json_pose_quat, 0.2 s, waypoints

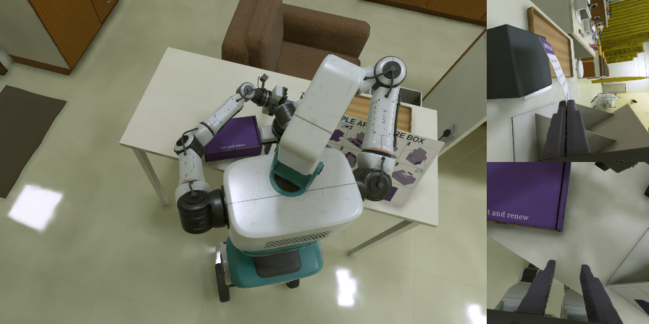R 304 -52 138, 10 0 -100, -1 -100 0, 39. L 450 -222 143, -25 -92 -31, -8 -30 95, 0. Base. Camera -212 207 1165, 42 -12 -90, -18 -98 5
{"right": {"position": [0.304, -0.052, 0.138], "rotation": [0.002, -0.999, 0.005, -0.050], "gripper": 0.039}, "left": {"position": [0.450, -0.222, 0.143], "rotation": [0.584, 0.801, -0.105, -0.078], "gripper": 0.000}, "base": [0.000, 0.000, 0.000]}

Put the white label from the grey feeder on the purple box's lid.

{"right": {"position": [0.304, -0.053, 0.138], "rotation": [0.002, -0.999, 0.004, -0.046]}, "left": {"position": [0.429, -0.116, 0.153], "rotation": [0.601, 0.795, -0.066, -0.049]}, "base": [0.000, 0.000, -0.001]}
